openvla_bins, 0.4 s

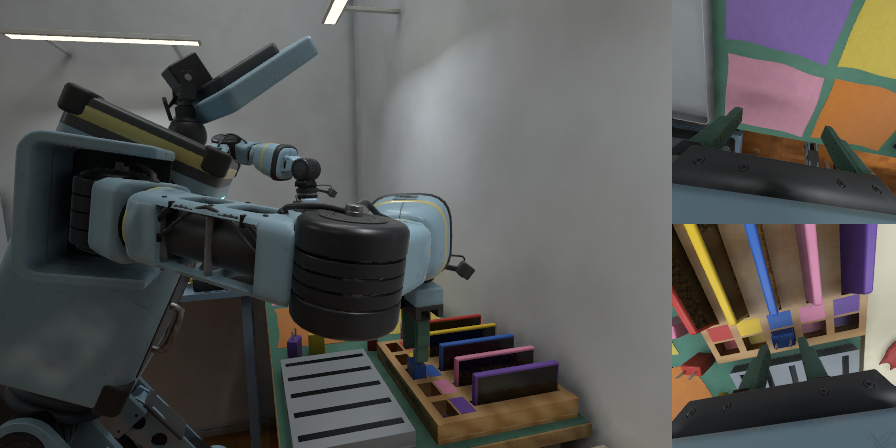R 135 210 632, 4 99 14, 22 13 -97, 39. L -84 39 1168, 3 99 13, 20 12 -97, 110. Base. Camera 1176, -3 -99 -13

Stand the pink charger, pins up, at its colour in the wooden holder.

128 100 139 127 135 130 91 128 128 128 128 128 128 255 128 128 128
